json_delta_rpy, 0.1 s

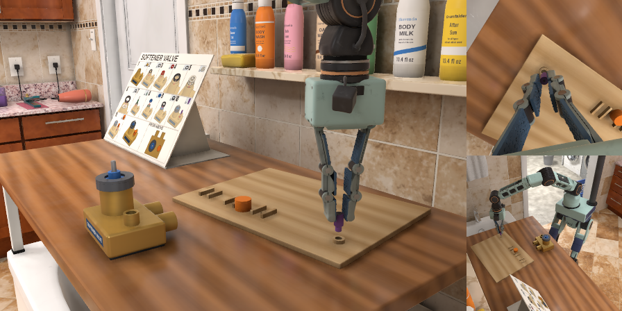R 565 -284 66, 1 0 -100, -54 84 -1, 13. Base. Camera -39 -463 302, 83 49 -25, 50 -86 -2

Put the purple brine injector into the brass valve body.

{"arm": {"position": {"x": -7.0, "y": 12.8, "z": 12.0}, "grip": 0.06}}
